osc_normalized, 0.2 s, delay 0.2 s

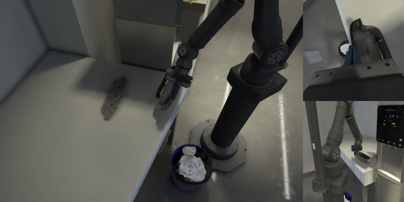R 465 -92 97, 45 28 -85, 47 -88 -3, 2. Camera 864 397 879, -30 -53 -79, -87 50 0

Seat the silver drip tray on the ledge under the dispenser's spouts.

[-0.292, -0.153, -0.014, 0.000, -0.015, 0.028, 1.00]
